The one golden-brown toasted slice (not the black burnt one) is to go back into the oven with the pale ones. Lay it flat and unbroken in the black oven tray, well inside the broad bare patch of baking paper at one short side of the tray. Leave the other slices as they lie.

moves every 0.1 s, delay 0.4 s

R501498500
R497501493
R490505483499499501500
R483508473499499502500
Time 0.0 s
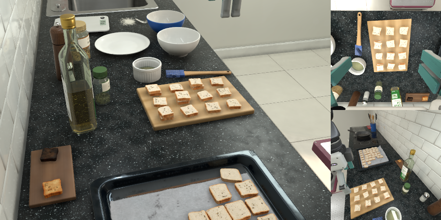C533 R531577478500600500524500403120e605513432

R478511466499499502500
R475513461499498502500
R473514459499498502500
R472514458498498503500
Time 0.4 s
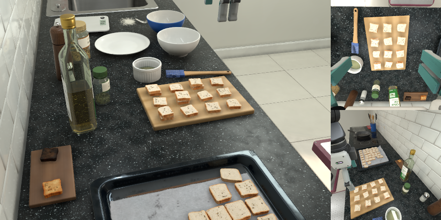C533 R526579471499600499524499403120e604513431

R473514459498498503500
R472514459498498503500
R471514459498498503488
R471514461498498503500
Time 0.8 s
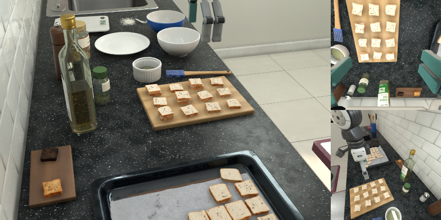C533 R514586454496600497527498404120e600514428

R470514460498498503478
R471515461499498503500
R470515461499498503490
R469515463498498503500
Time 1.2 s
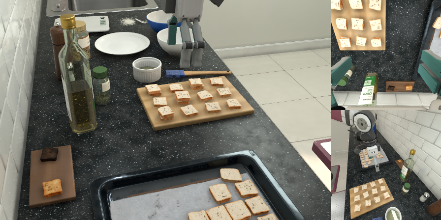C533 R502593436493600495530497405109e591517426

R468515464498498503489
R468515464498498503500
R467515464498498503489
R466515466498498503500
